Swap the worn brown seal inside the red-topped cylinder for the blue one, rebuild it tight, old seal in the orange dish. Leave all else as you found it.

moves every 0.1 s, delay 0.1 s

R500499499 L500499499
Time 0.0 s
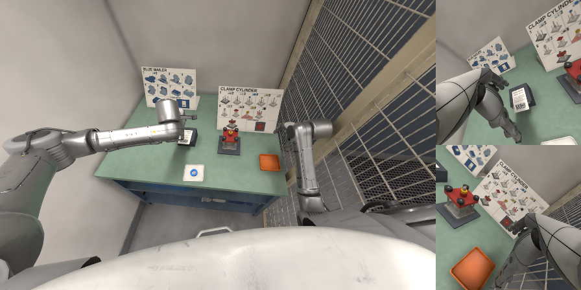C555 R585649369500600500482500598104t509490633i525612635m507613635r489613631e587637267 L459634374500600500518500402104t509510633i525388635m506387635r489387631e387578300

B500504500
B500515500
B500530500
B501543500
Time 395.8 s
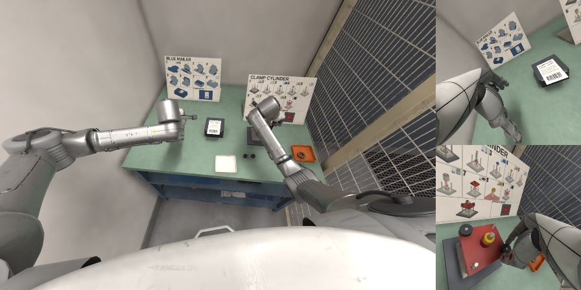C555 R576651394499600500583500556012t515531634i517571635m507547575r489543566e581627298 L459634374500600500518500402104t509510633i525388635m506387635r489387631e388578300

R501499498499458500500t500499500i500500499
R501499498500447500500t500498501i500502500
R500499498500443501500t500499500
R500499499500442501500i500501500e558473489
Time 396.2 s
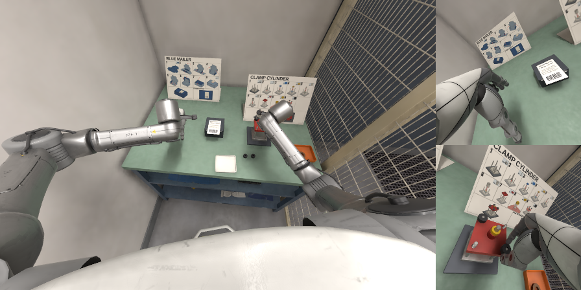C555 R576651394501600499534500594014t515529634i517572635m507547575r489543566e596625292 L459633374500600500518500402104t509510633i525388635m506387635r489387631e387578300

R500499499500442502500t500499500m500500502r500500502
R500498498500442502500t500502501i499500501m499500505r500500505
R500498499500443502500t500504501i499498501
R501497499500448502500t501505500i500497500e523460524
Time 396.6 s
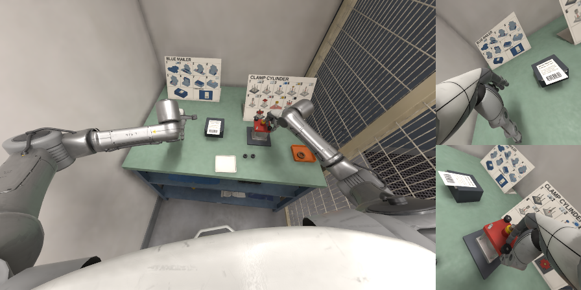C555 R576652394502600499443502582013t515530635i516572636m507547579r489543571e622607293 L458634374500600500518500402104t509510633i525388635m506387635r489387631e387578300

R501496500500458503500t500502500i500497500
R499496500500476503500t501506499i501495499
R499497499500501501500t501512497i501489497m500500497r500500497
R499498498500524501500t502516495i502486496
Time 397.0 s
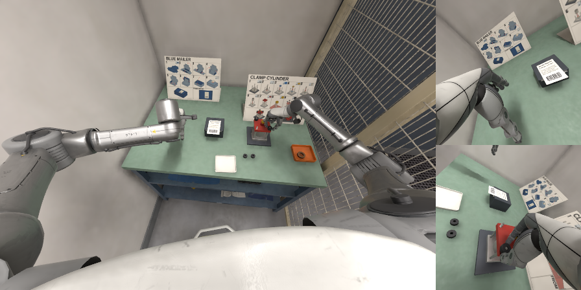C555 R576651394500600500417501556011t515531635i517570635m506547580r489543571e625599298 L458634374500600500518500402104t509510633i525388635m506387635r489387631e387578300

R499498498500542500500t501514496i501489497m500500497r500500497
R498498499501552500500t501514495i502487496m500500497r500500497e477539480
R497497499501556500500t501515495i502485495m500500497r500500497
R498497500501558499500t501517495i502485495m500500497r500500497
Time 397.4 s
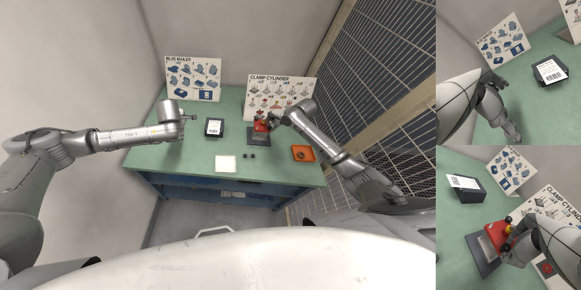C555 R576651394499600499465501594009t516533634i517569635m507547575r489544567e622608291 L458633374500600500518500402104t509510633i525388635m506387635r489387631e387578300

R498497500501558498500t501516495m500500497r500501497
R498497500501558498500t501517495m500500497r500501497
R499497500501558499500t501517495m500500497r500501497
R498497500500553498500t501511497i502491497m500500499r500500499
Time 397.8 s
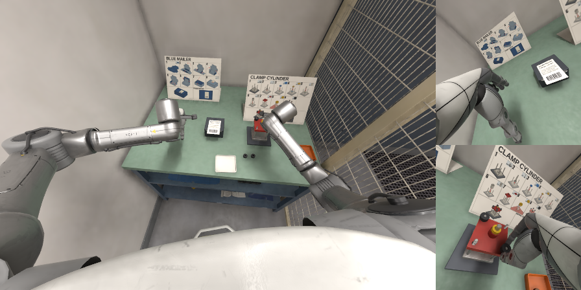C555 R576651394498600500546501589009t516532634i516568635m507547571r489545563e601623291 L459633374500600500518500402104t509510633i525388635m506387635r489387631e387578300

R498497500500543498500t500502500i500499500m500500501r500500501
R498497500500525498500t500500499i500501500m500500502r500499502
R499497499500499498500t500499500e501497504
R500498498499476499500i500501500r500500501e526497491
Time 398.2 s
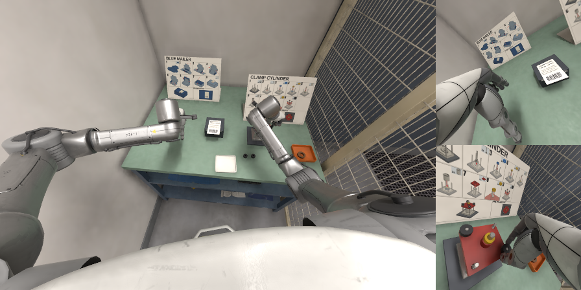C555 R576651394499600500583501556012t515531634i516570635m507547572r489544563e583626298 L459633374500600500518500402104t509510633i525388635m506387635r489387631e388578300

R501499498499458500500t500499500
R501499498500447500500t500497500i500502500
R500499498501443501500
R500499499500442501500t500498500m500500501r500500501e557472488
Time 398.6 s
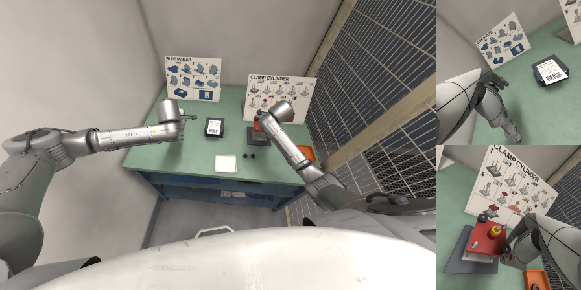C555 R576651394501600499534500594015t515529634i517572635m507547572r489544564e598624292 L459633374500600500518500402104t509510633i525388635m506387635r489387631e387578300

R500499499500442501500m500499503r500499504
R500499498500442502500t501503500i500498500m500500508r500499507
R500498498500443503500t501505500i500496500
R501497499500448502500t501505500i500496500e522459525
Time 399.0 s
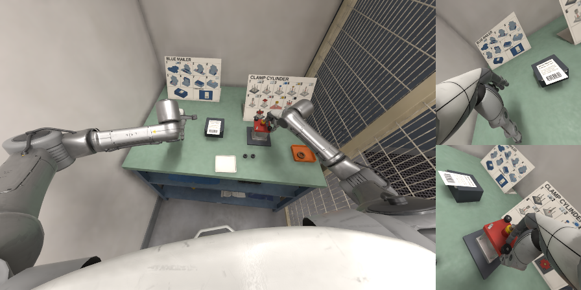C555 R576652394502600499452502588014t515529634i517572635m507546578r489543570e620610291 L459634374500600500517500402104t509510633i525388635m506387635r489387631e387578300

R501496500500459502500t500501500i500496500
R499497500500476502500t500504499i500495499
R499497499500500502500t501511497i502489497m500500497r500500497
R500497498500524501500t501518495i502485495
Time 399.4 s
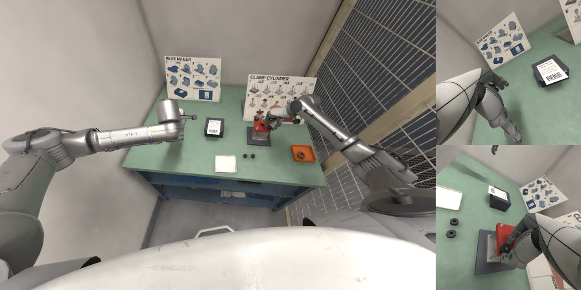C555 R576651394501600500417501556011t515531634i517569635m507547580r489543571e626597299 L458634374500600500518500402104t509510633i525388635m506387635r489387631e387578299

R499498498500542500500t501517495m500500496r500500497
R498498498501553500500t501517495i502484495m500500497r500500497e478539480
R498497499501557500500t501517495m500500497r500500497
R498497499501557499500t501517495m500500497r500500497
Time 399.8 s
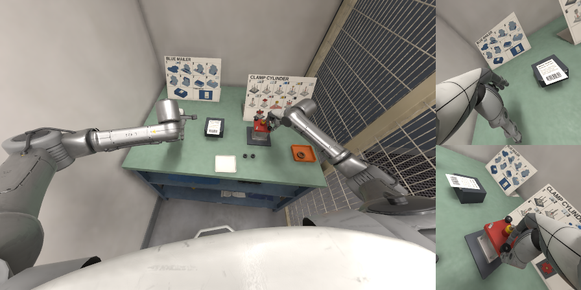C555 R576651394500600499466501594009t516533634i516569635m507547575r489543566e623607291 L458633374500600500518500402104t509510633i525388635m506387635r489387631e387578300

R498498500501557499500t501517495m500500497r500501497
R498497500501558499500t501517495m500500497r500501497
R498497500500558498500t501517495m500500497r500501497
R498497500500553498500t500511497i501490497m500500499r500500499
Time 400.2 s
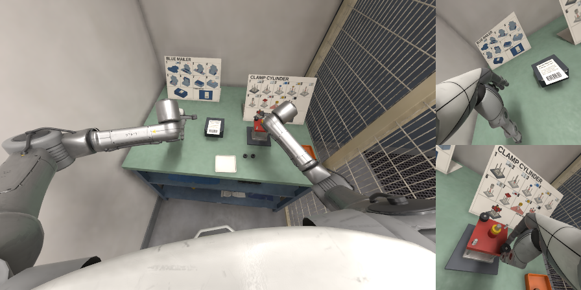C555 R576651394498600500547501588010t516532634i517568635m507548572r489544562e603622291 L459633374500600500518500402104t509510633i525388635m506387635r489387631e387578300

R498497500500542498500t500502500i500499500m500500501r500500501
R498497499500529498500t500500499i500501500m500500502r500499502
R498497499500514498500t500500499
R499498499i500501500r500500501
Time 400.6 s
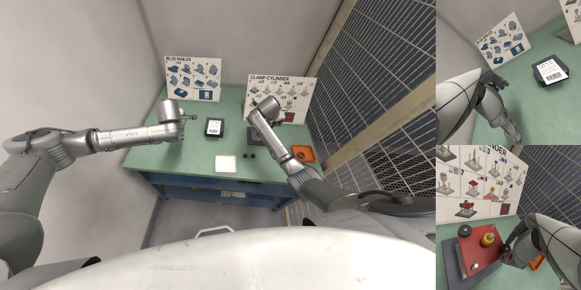C555 R576651394499600500586501552012t515530634i516570636m507547572r489544563e584625299 L459634374500600500518500402104t509510633i525388635m506387635r489387631e388578300

Rt500499500
Rt499496500i500503499
hold
Rt500498500i500502500m500500501r500500501
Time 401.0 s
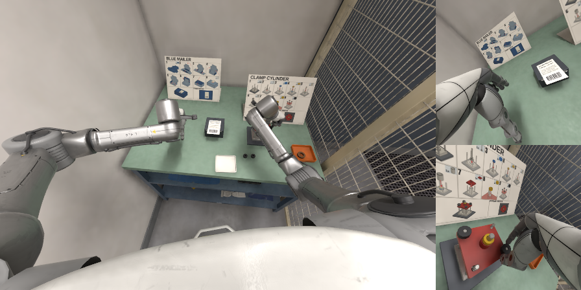C555 R576651394500600500586500551016t515528634i517572635m507548572r489544564e582625300 L459633374500600500518500402104t509510633i525388635m506387635r489387631e387578300

R500499499m500500502r500499504
R501499499500501500500m500501504r500499505
Rr500500505
R500499499m499500502
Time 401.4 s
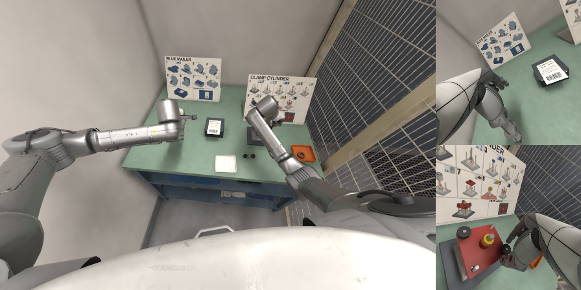C555 R576651394500600500586500550018t515527634i517574635m507548576r489543568e582625300 L459634374500600500518500402104t509510633i525388635m506387635r489387631e387578300

Rm499500502r500500502
R499499499500499500500m500500502
R499499499500490500500m500500502e512498498
R500499499500479500500m500500502
R501499498500464500500
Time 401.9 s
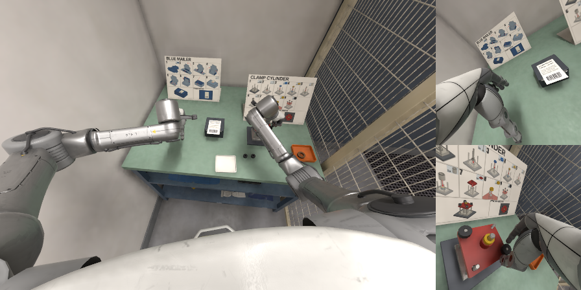C555 R576651394500600500584500555018t515527634i517574635m507548578r489543571e585625299 L459634374500600500518500402104t509510633i525388635m506387635r489387631e388578300

R501499498500451501500m500499501
R501499498500444501500e557484479
R500499498500443501500
R500499498500443502500
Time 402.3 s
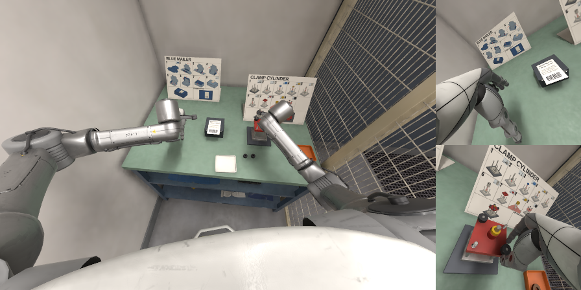C555 R576651394501600499533500594017t515527634i517574635m507547580r489543571e603622292 L459633374500600500518500402104t509510633i525388635m506387635r489387631e387578300

R500498499500443502500
R500498498500443502500t501503500i500496500
R501498498500443502500
R501497499500452503500t501503501i500495500e513464525
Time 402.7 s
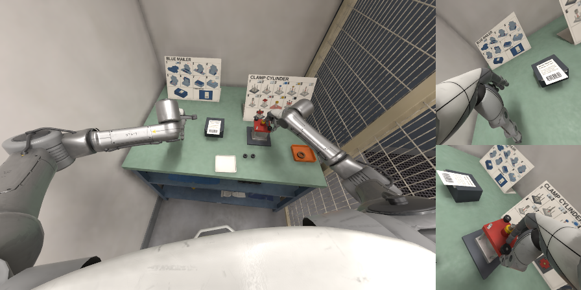C555 R576652394502600499453502588016t515528634i517573635m507547580r489543571e623606292 L459634374500600500518500402104t509510633i525388635m506387635r489387631e387578300

R501496500500465503500t501503501i500496500
R499496499500489502500t501504501i499500500
R499497499500513501500t500502499i500496499
R499498498500534500500t500509497i501490497m500500498r500501498
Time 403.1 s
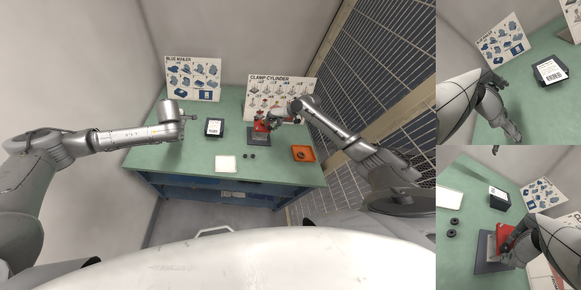C555 R576651394500600500417501556012t515531635i516570636m507547580r489543571e627596299 L459634374500600500518500402104t509510633i525388635m506387635r489387631e387578299

R498498498500548500500t501515495i502484495m500500496r500500497e487533479
R498498498501556500500t501516495i503482494r500500497
R498498499501558500500t501516495m500500497r500500497
R497498499501557499500t501515495m500500497r500500497
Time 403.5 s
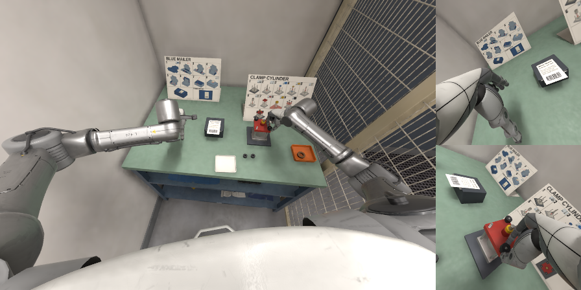C555 R576651394500600499465501594009t516533634i516569635m507547576r489543568e623607291 L458633374500600500518500402104t509510633i525388635m506387635r489387631e387578300

R498498500501558498500t501516495m500500497r500500497
R498498500501558498500t501516495m500500497r500501497
R498498500501557498500t501515496i502486496
R497498500500548498500t501507499i501495499m500500499r500499500
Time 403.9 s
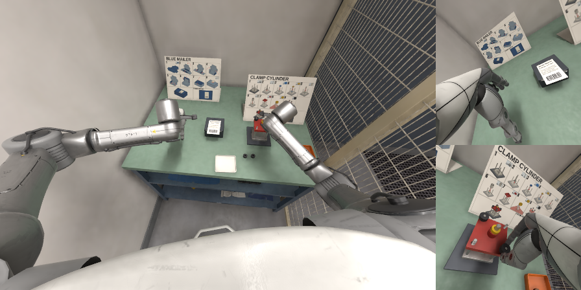C555 R577651394498600500555501583010t515531634i517567635m507547572r489544564e595624295 L459633374500600500518500402104t509510633i525388635m506387635r489387631e387578300

R497497500500536498500t500501500i500501500m500500502r500499502
R498498500500512499500t500500499i500501500e488497512
R499498499500487499500i500501500
R501499498499466499500t500499500
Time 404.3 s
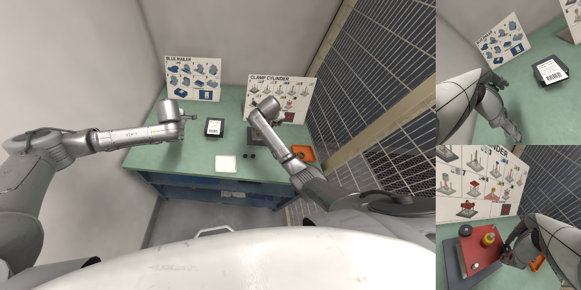C555 R576651394499600500581500559012t515530634i517570636m507547574r489543565e590624298 L459634374500600500518500402104t509510633i525388635m506387635r489387631e388578299

R501498498500452500500t500498500i500502499
R500499498500445500500t500497500e556483480
R500499498500442501500i500502500
R500499499500442502500t500499500i500502500m500500502r500500502
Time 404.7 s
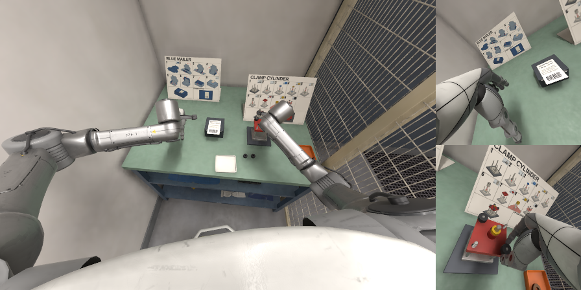C555 R576651394501600499534500594015t515528634i517571635m507547574r489543565e605621292 L459633374500600500518500402104t509510633i525388635m506387635r489387631e387578300

R500498499500443502500t500500501i499502501m500500506r500500506
R500498499500443502500t501504501i499498501
R501498499500444502500
R501496499500453502500t501506500i500494500
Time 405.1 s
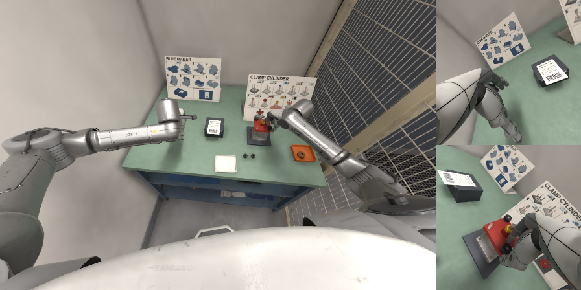C555 R576652394502600499444502583014t515529634i516572636m507547579r489543571e628599295 L458633374500600500518500402104t509510633i525388635m506387635r489387631e387578300

R500496500500465502500t500503499i500496499
R499496499500488502500t500508498i501490497m500500499r500500499
R499497499500513502500t501514496i502484495m500500496r500500497
R499497498500534501500t502518494i503482494e497521482
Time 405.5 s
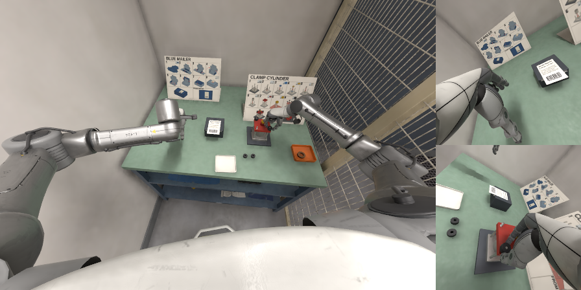C555 R576651394501600500417501556011t515531634i516569636m507547580r489543571e629593299 L458634374500600500518500402104t509510633i525388635m506387635r489387631e387578299

R498497498500548500500t502518495m500500497r500500497
R498497498501556500500t501517495m500500497r500500497
R497497499502557499500t501517495m500500497r500500497e460548489
R497497500501558499500t501517495m500500497r500500497
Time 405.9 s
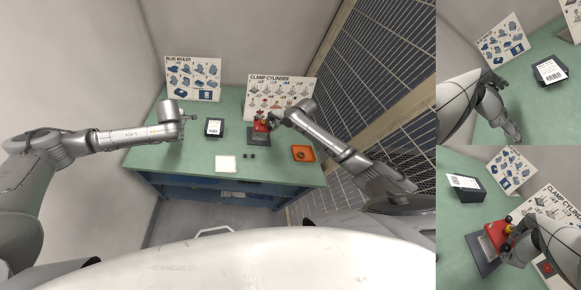C555 R576651394500600498465501594009t516533634i516569635m507547575r489544567e625605291 L458633373500600500518500402104t509510633i525388635m506387635r489387631e387578300

R498497500501558499500t502517495m500500497r500501497
R498497500501558498500t502518495m500500497r500501497
R498497500501558498500t501515496i502486496e440517527
R498497500500549498500t501507498i501494498m499500500r500499500
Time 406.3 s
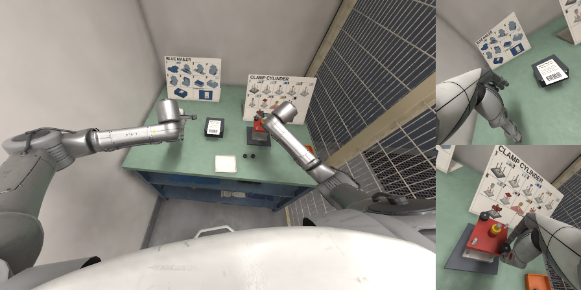C555 R577652394499600499546501589010t515532634i517568635m507547571r489544563e603621293 L458634374500600500518500402104t509510633i525388635m506387635r489387631e387578300

R498496500500536498500t500501500i500501500m500500502r500499502
R498497500500512498500t500500499i500501500
R499497499500487499500t500500499i500501500
R501499498500466499500t500499500i500501500e535495486
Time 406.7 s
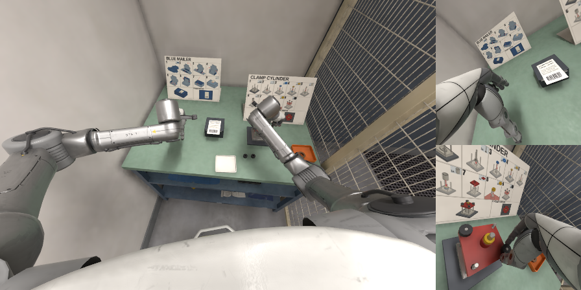C555 R576651394499600500583500556012t515530634i517569635m507547572r489544564e589623299 L459634374500600500518500402104t509510633i525388635m506387635r489387631e388578299

R501499498500452500500t500498500i500502500
R500499498500445501500t500496500i500503500
R500498499500443501500
R500498499500443501500t500499500m500499503r500500503e553463494
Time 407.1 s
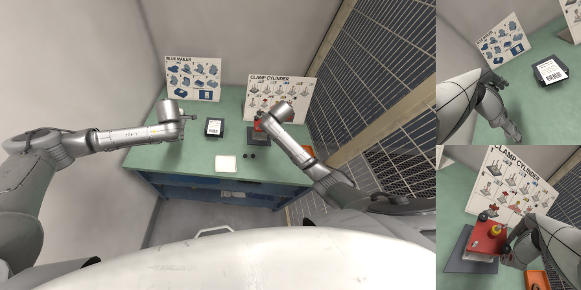C555 R576651394501600499534501594015t515528634i517572636m507547572r489544564e607619292 L459633374500600500518500402104t509510633i525388635m506387635r489387631e387578300

R500498499500443502500t500501500i499499500m499500508r500500507
R500498499500443502500t501505500i500495500
R501497499500444502500e525452523
R501496499500453503500i500495500
